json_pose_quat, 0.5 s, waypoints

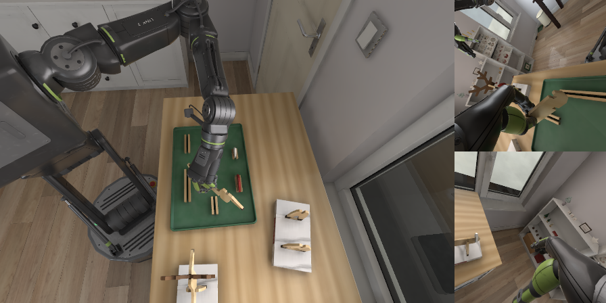R 578 -115 320, 0 0 -100, 100 0 0, 96, tips 15 -12 123, 21 106 124, 4 106 125, -13 107 122, -28 104 102. L 374 326 138, 29 6 -95, -21 98 0, 1, tips 14 -39 125, 24 -54 126, 7 -56 125, -10 -42 56, -22 -42 51. Base. Camera 560 214 720, -35 33 -88, 65 76 3
{"right": {"position": [0.578, -0.115, 0.320], "rotation": [0.000, -0.707, -0.707, 0.001], "gripper": 0.096, "thumb": [0.015, -0.012, 0.123], "index": [0.021, 0.106, 0.124], "middle": [0.004, 0.106, 0.125], "ring": [-0.013, 0.107, 0.122], "little": [-0.028, 0.104, 0.102]}, "left": {"position": [0.374, 0.326, 0.138], "rotation": [0.149, -0.103, 0.983, 0.016], "gripper": 0.001, "thumb": [0.014, -0.039, 0.125], "index": [0.024, -0.054, 0.126], "middle": [0.007, -0.056, 0.125], "ring": [-0.010, -0.042, 0.056], "little": [-0.022, -0.042, 0.051]}, "base": [0.000, 0.000, 0.000]}

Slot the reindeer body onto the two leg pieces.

{"left": {"position": [0.452, 0.362, 0.175], "rotation": [0.138, -0.389, 0.909, 0.057], "gripper": 0.000, "thumb": [0.016, -0.051, 0.120], "index": [0.022, -0.046, 0.123], "middle": [0.006, -0.050, 0.122], "ring": [-0.010, -0.042, 0.057]}}
